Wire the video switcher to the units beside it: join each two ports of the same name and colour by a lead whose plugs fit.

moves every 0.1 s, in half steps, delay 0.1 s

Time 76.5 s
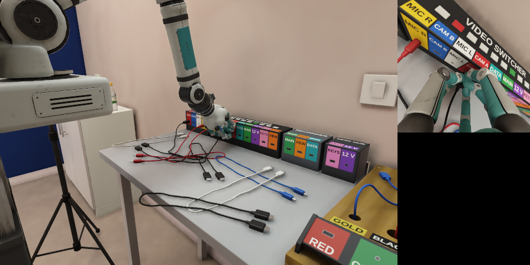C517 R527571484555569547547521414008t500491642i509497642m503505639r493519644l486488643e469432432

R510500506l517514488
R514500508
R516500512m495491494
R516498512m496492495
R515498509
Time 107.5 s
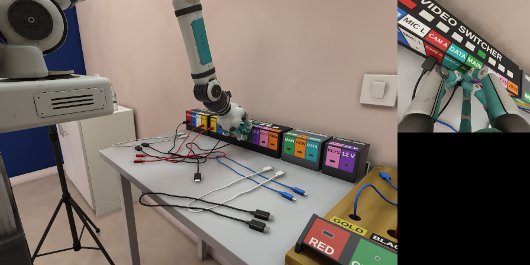C517 R540565469555569547542525413013t500485643i514496642m502506637r493521644l482488644e474426418

R503468422500506500500t500485503i515495504m514517507r489507502
R509484405498506499500m510512505r493503502l492501502
R513494398499506497500t500495501r497500501l497501501
R514500396499508497500i503499501l500501501
R513502398498508499500m502502500r500499500
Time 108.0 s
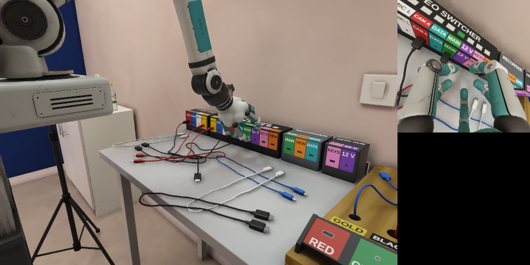C517 R542560447559568544538525411049t500468646i530491646m518525646r480528647l468489647e475420405

R508510409498506499500
R506518424498506499500
R504522444498506499500
R503518464
R500510484
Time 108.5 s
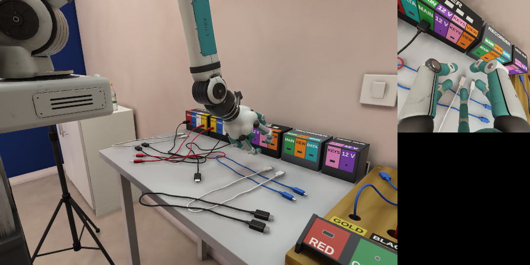C517 R544564427561568540533523409051t500467646i531490647m519527646r480527647l469490647e481423396

hold
hold
R498498499
hold
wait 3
R513504498
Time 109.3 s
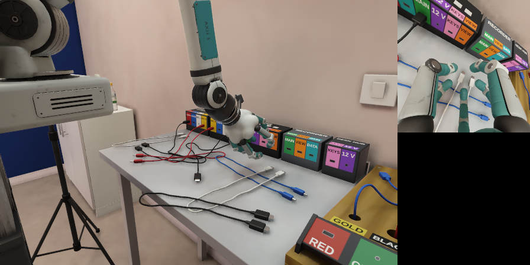C517 R544565426561568539533523408051t500467646i531490647m519527646r480527647l469490647e481423396

R527512498499500497500
R537526497
R537538497
R524546496
R509548496
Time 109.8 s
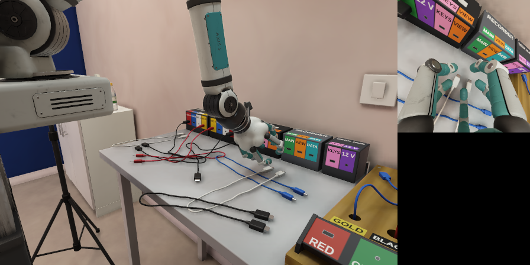C517 R552573426562568539533522408051t500467646i531490647m520527646r480527647l469490647e488432396

R501540498
R498526499
R497512501
R497506498t500501500i498500500m499499500r501499500l502501500
R497504498t500505500i495501500m497496500r502496500l505502500
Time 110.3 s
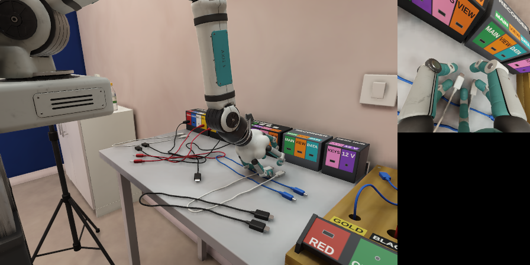C517 R552580425562568539533522408050t500467646i531490647m519527646r481527646l470490647e492438396

R495504497t500508500i492502500m495494500r504493500l508503500
R495504497t500510500i490503500m494492500r505492500l510504500
R495504497t500511500i489504500m493491500r506491500l511504500
R495504497t500511500i489504500m493490500r499500500l500501500
R495504497t500500499i498501499m499499499r500497499l503503498
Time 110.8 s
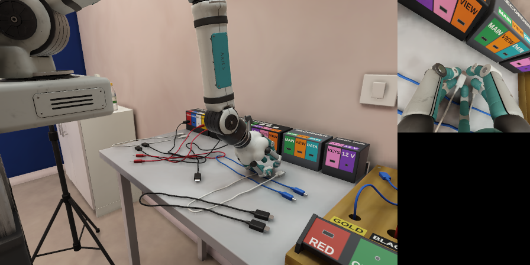C517 R552581425562568539533522408026t500481647i518494647m512516647r488520647l480491648e492439396

Rt500500497i497501496m499498496r502494496l507505495
Rt500507497i490503494m494492495r507486495l516508494
Rt500509497m494491496
Rl511508495
hold
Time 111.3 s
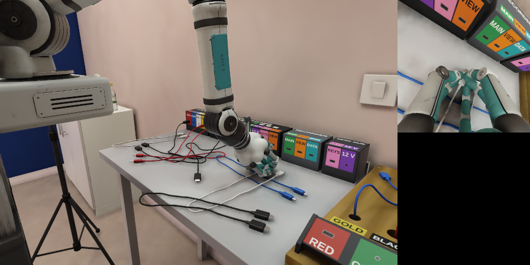C517 R551582425562568539533522408013t500487644i509496642m506509643r495518646l487490646e492439396

Rt500502499m499498499
Rt500501500i499501500m500499500r500490496l506508496
R498496499t500498501i503499502m503503502r497493499l501506499
R497484501t500498501
R497472505
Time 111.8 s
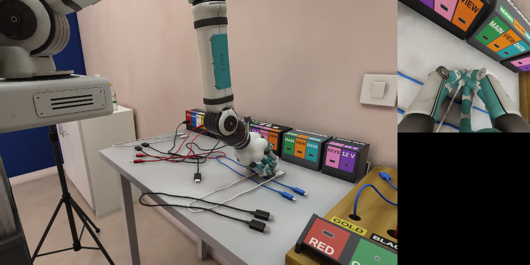C517 R551580425562568539533522408016t500485645i511496644m508511644r494519646l486490646e492438396

R496466526500496500500t500501500i500501500m500499500r499492497l504507497
R494466548500490500500t500504498i495502497m497495497r502488494l509509494
R493474570500488500500m496495497
R492482584500486500500
R492486584500486500500t500498501i503499501m502502501r497494499l502507498
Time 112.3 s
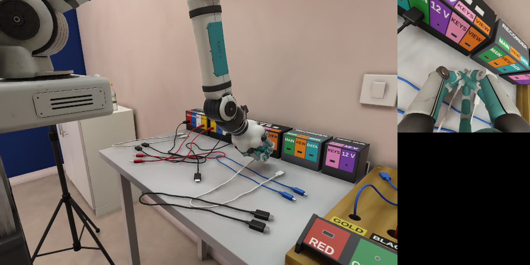C517 R550574439559568544541522411013t500487644i509497643m507510643r495518645l487490646e487433403

R492488572500488500500
R494490552
R495492535t500501500i500501500m500499500r499492498l504507498
R496494519t500504498i495502498m497496498r502488495l509508495
Ri494502497m496495497l509509494
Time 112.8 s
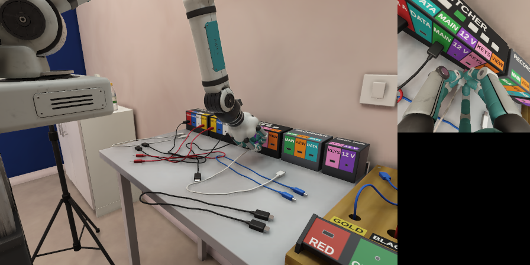C517 R548572452556568547545522413015t500486645i511496644m508510644r494519646l486490646e484432410

hold
Rt500498501i503499501m502502501r497493498l502506498
hold
Rt500498501
Rt500500499i499500500m501500500r499492498l504507498
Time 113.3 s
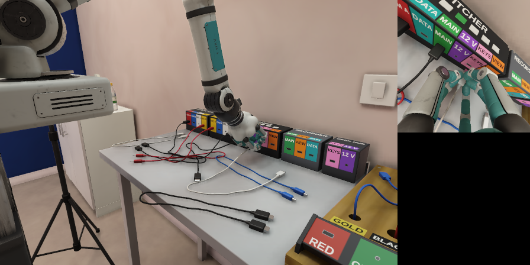C517 R548572452556568547545522414016t500486645i512496644m508511644r493519646l486490646e484432410

R505498503502500501500t500503498i494502497m497496497r502488495l509509495
R511496509506502501500t500504498m497495497l509509494
R511496509t500503499m497496498r502488495
R509496508t500498502i503499502m502502502r497494499l502507499
R506496506l501506499
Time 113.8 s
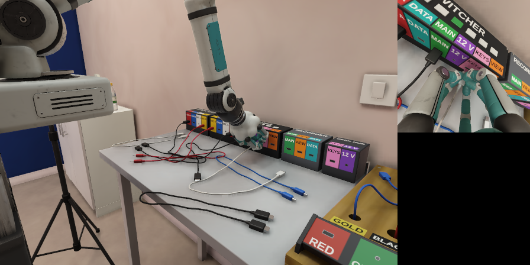C517 R551571454556567548544525414013t500487644i510496643m506510643r494518646l487490646e484433410

R503498502t500498501
R503498502t500500499i500501500m501500500r499492497l504507497
R505500503t500504498i495502497m497496497r503488495l509509494
Rt500504498i494502496r503488494
hold
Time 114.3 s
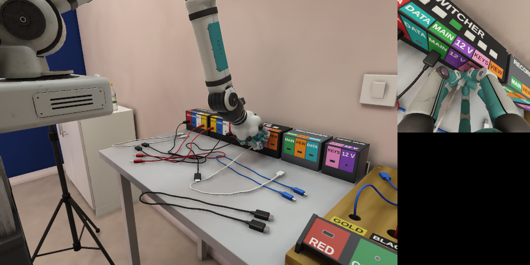C517 R552572455556568548544525414013t500487644i510497643m506510643r493519646l487490646e484434411

Rt500497501i503499501m503502501r499493498l502506498
Rt500497501i503499502m503502502r498493499
hold
Rt500501500i499500500m500499500r500491497l505507497
Rt500504498i494502497m497495497r504487494l509509495
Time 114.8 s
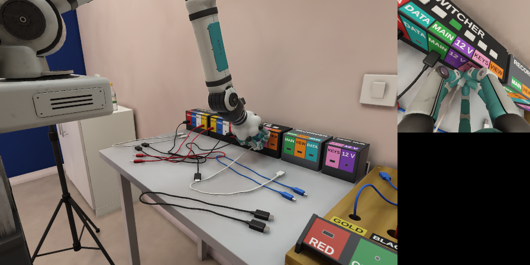C517 R552572455556568548544525414017t500485645i512496644m508511644r491519647l486490646e484434411

hold
R503498499t500509495i488504492m493490492r508481489l516512489
Rt500501499i498501498m499498499r502489495l507508495
R504498500t500497502i504499502m503503503r497493499l501506499
Rm504504503
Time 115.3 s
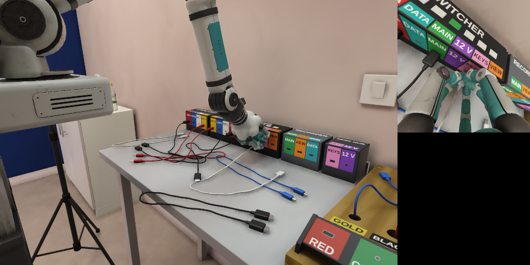C517 R552572455556568548544525414013t500487644i510496643m506509643r494519646l487490646e484434411

R505498503
R506498506t500503499i496502498m498497498r503488495l509509495
R509500508t500511493i485505490m491488490r510480487l519512487
R513498510t500515490i479507484m487482485r514474481l526515481
R516496512t500510494i486504490m492488491r510478486l520513486
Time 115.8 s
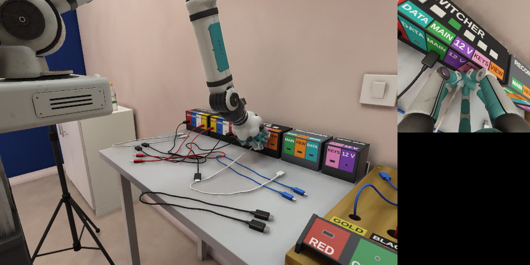C517 R552572455556568548544525414009t500490642i507498641m505509642r494516645l488489645e485434411

R517498515t500501499i496501498m497495497r504487494l511511493
R517498515t500494503i506498503m503502502r498495499l502508499
Rt500494502i506498503m503502502r497496499l501508499
Rt500496502m502502502r498495499
Rm501501501l503507498
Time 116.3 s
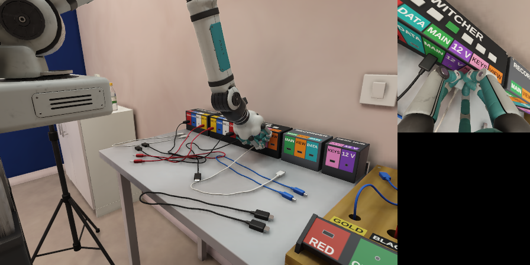C517 R554572457556568548544525414017t500485644i508498642m507512644r492518646l485490646e485435411

Rt500508496i494502496m494490494r506484492l515511490
Rt500516490i484505488m488481485r513475483l526515481
Rt500518488i481507485m486479482r515472479l529516477
Rt500510493i489504491m490485488r510477485l522514484
R509496505t500503498i498501499m494492494r503485493l512512492
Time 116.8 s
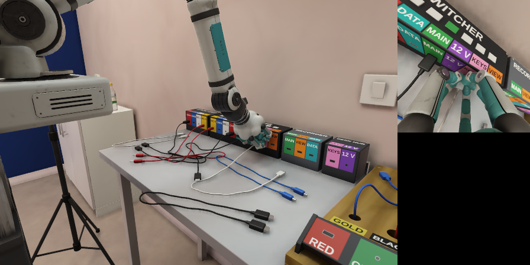C517 R554572457556568548544525414009t500490642i503500639m506510643r496516644l489489644e485435411

R510494506t500497501i507499504m499499499r497492498l504509497
R513492506t500494503i511498506m501502502r495495500l499508500
R516492508
R516496508
R515500509t500507496i499502499m493491493r506484492l514511491
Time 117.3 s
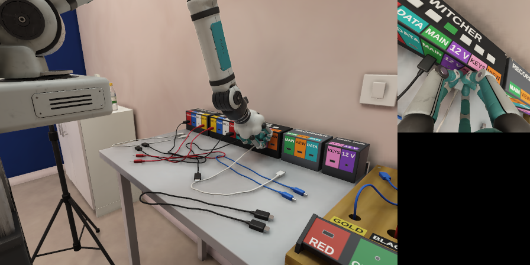C517 R554571457556568548544524414018t500484645i505498640m507512645r492518646l484490646e485434411

R513500513t500515491i489505491m487482485r513475483l525514482
R512498514t500518488i485506487m486479481r515471478l530516477
R512494514t500515490i487505489r513472480l527516479
R513492513i488504491r512473481
R517492510r511474481l525517480
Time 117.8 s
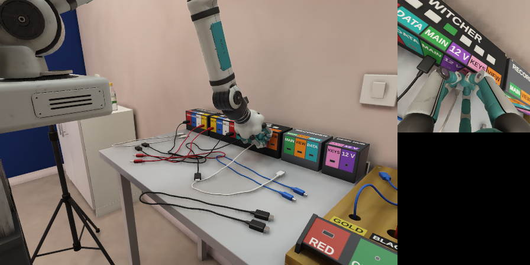C517 R555571457556568547544524414009t500490642i500501636m505509643r496516644l489489644e484434412

R516496508i491503493m487481483
R514494508t500509494i497499500m488483484
R513494510t500506497i501497503m490486487r509478485l523517483
Rt500500501i507495508m495493494r505485492l515514490
Rt500494503i515492512m500500499r499492497l507511496
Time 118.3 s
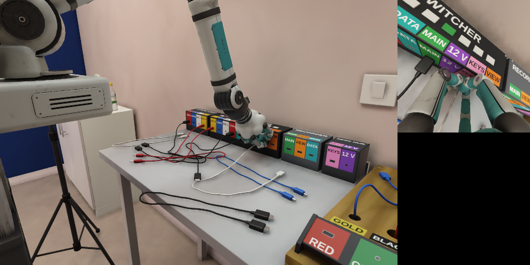C517 R555571457555568547544524413004t500494640i494505631m505507642r496515644l488488645e485435411

Rt500490505i519491514m503505502r495497500l501509499
Rt500492504
Rt500498502i512495509m499498499r501489496l509511495
R512496507t500505498i503498504m493490493r508482490l518514488
R509496505t500504498i503498504r507482490
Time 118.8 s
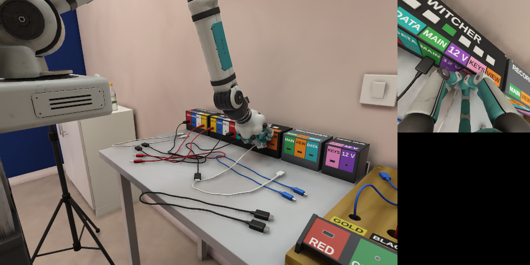C517 R555571457556568548544525414009t500491642i496502633m506509642r494517645l487489646e485435411

R507496504501500498500t500502499i506497506m495493495r505485492l514512491
Ri509496507m496496497r503486494l512512492
R508494502t500499500i510496508m497497498r502488495l510511493
Ri511496508m497498498r501488495
Rt500499500m498499498r501489495l509511494
R505496503t500497501i513495509m499501499r501492496l508507495
R505498503t500488503i523492511m505509502r495501499l497503498
R503498502t500483504i531489513m511518504r489510502l485499501
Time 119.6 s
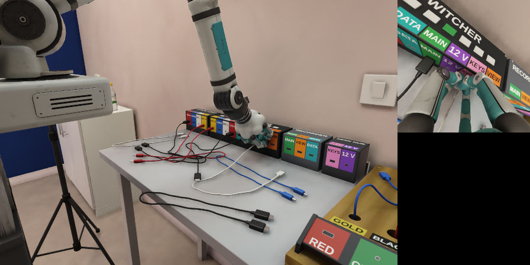C517 R555571457556568548544525414010t500490642i497501634m507508642r495516644l487488645e485435411

R500494500t500478505i534489512m513519504r486513502l481498501
R500484500t500477504i535488510m511515503r486513502l481498501
R502474501t500481503i537488510r491506501l488501501
R503464499t500492502m500500501r499498501l499504501
R503454495t500499500i526491508m500499500r500498500l500503500
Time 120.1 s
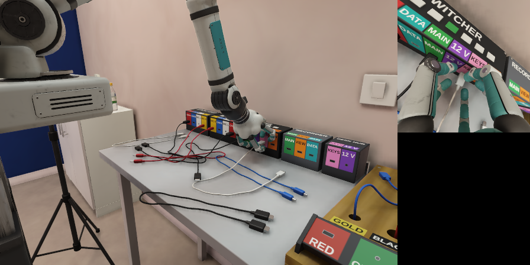C517 R553569456556567548544525414057t500461647i518494641m520528646r479530646l466488646e483431410

R502454478t500508498i508497504m496495498r503495498l506503498
R499460451t500511497i497501500m494492496r505492496l509503496
R491474422499502502500t500510497i487504496m494492496r505493496
R491486406498504499500t500498501i501500501m502503502r498502502l497499502
R494496401t500496502
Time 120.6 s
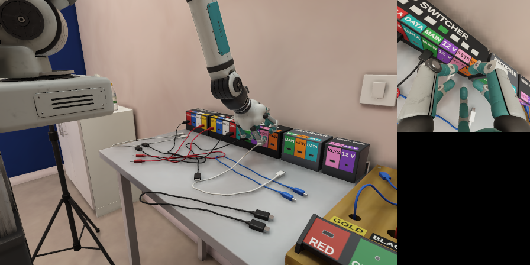C517 R553560444556568547543524413037t500471644i524492644m514520643r485521643l475492643e480423400

R496502402498502499500
R497506409
R494514421499502502500m501501500
R494518440r500501500
R496520460498502499500
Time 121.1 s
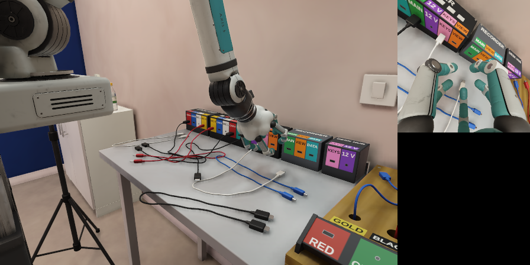C517 R552562420557568546542524412050t500466647i531490647m519527647r481526647l469490647e483424387

R498514476498502499500
hold
hold
hold
hold
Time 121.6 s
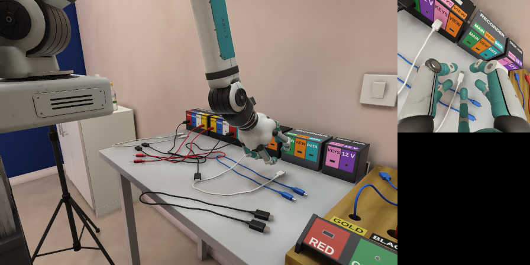C517 R551565416558568545541523412051t500466647i531490647m519527647r481527647l469490647e484425386

R512504500500494500500
R527512502500488500500
R538526502500484500500
R538536502500482500500
R525546501500488500500
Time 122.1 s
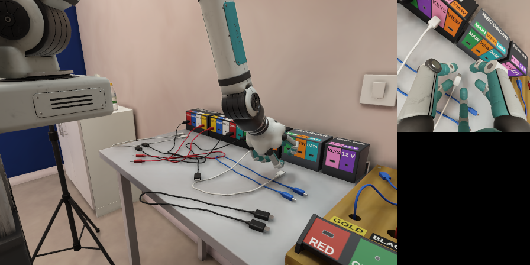C517 R559570417553568551551523417051t500466647i531490647m519527647r481527647l469490647e490432384

R510548499
R498538499
R497526498
R498514499
R498506499t500502500i498500500m499498500r501498500l502500500
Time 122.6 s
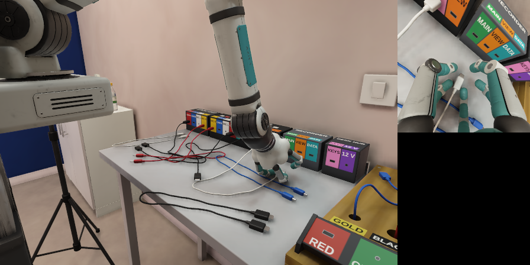C517 R560580417552568552552523418050t500466647i531490647m519527647r481526647l469490647e494440383

R497502498t500505500i495501500m497496500r503496500l505502500
R495504497t500508500i492503500m495493500r504493500l508503500
R495504497t500510500i490503500m494491500r506491500l510504500
R495504497t500511500i489504500m493490500r506491500l511504500
R495504497t500512500i489503500m493490500r498501500l499501500
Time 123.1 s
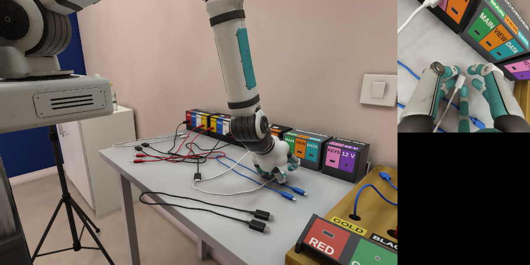C517 R559581416552568551552523418030t500478647i521493647m513518647r488520647l478491648e495441383

R495502497t500500499i498501498m499498498r501496498l503503498
Rt500500497i496501495m498497495r502492495l506505495
R497500498t500500497i495502495m497497495r504490495l509506495
hold
Rt500502499i498501499m498498499l507506496
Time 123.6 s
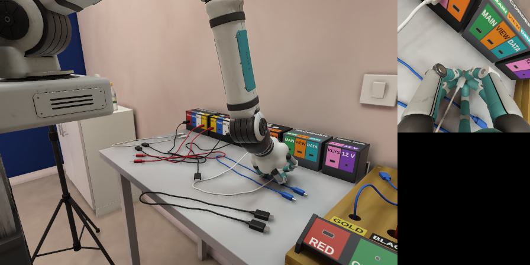C517 R559582416552568551552523418019t500482644i513496642m508511642r492518645l483490645e495442383

hold
hold
hold
R499496502
hold
R497498501
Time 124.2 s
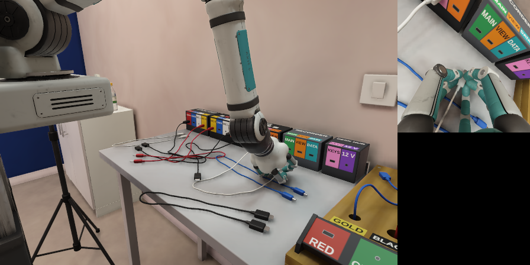C517 R559581416552568552552523418017t500483643i512496642m507511642r493518644l484490644e495441383

hold
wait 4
R498480499
R498460499
R501436498
R507426497500504500500
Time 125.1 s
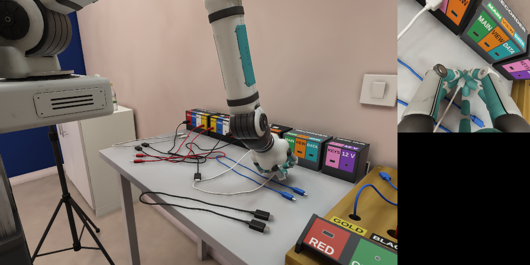C517 R559576416552568552552523418017t500483643i512496642m507511642r493518644l484490644e492435383

R537432485500506500500
R568452473500506500500
R590476463500506500500
R595494462500506500500
R587514468500506500500
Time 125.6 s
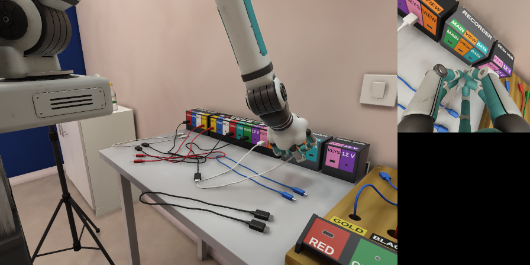C517 R574564410554568549548523415017t500483643i512496642m507511642r493518644l484490644e491434379

R570526481
R544534494
R520532502501502498500
R504518505
R499504502
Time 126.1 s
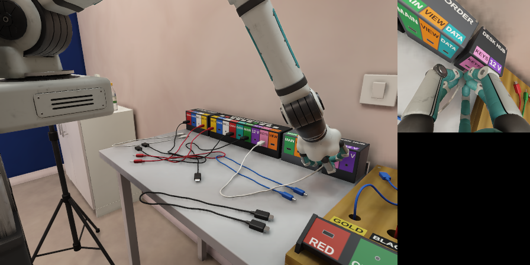C517 R588571407555568548546523414017t500483643i512496642m507511642r493518644l484490644e496444379

hold
hold
hold
hold
R503496507496502502500
R510494511494504506500
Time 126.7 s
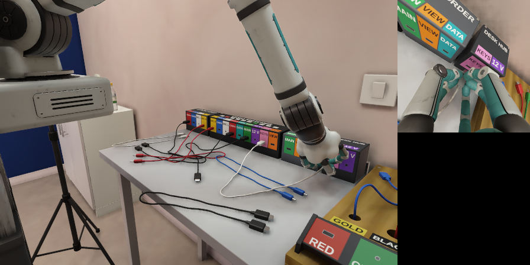C517 R588572407556568547545523414017t500483643i512496642m507511642r493518644l484490644e496444379

R510494511
R505498508
R504498505
R504496505
R502498504
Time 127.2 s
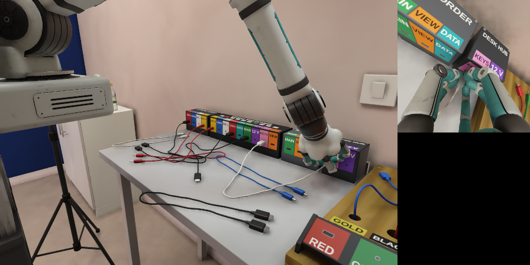C517 R591571410555571545543522413017t500483643i512496642m507511642r493518644l484490644e497444381

R502498504
R502500504
hold
hold
hold
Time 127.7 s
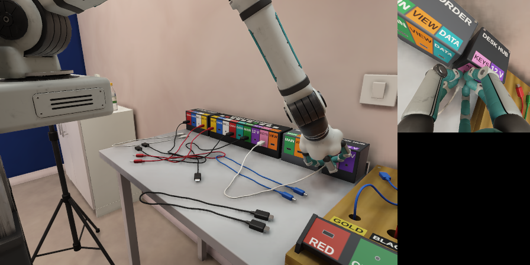C517 R591572410554571545543522413017t500483643i512496642m507511642r493518644l484490644e497445381

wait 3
R500498500t500501499i498501498m499498498r501490496l506507496
R501500498t500505497i494502496m497495496r504487493l510509493
R503500499i493502496m496494496r504486493l511509493
R503498502i495502497
R500492504t500499501i499501500m499498500r500490497l506508497
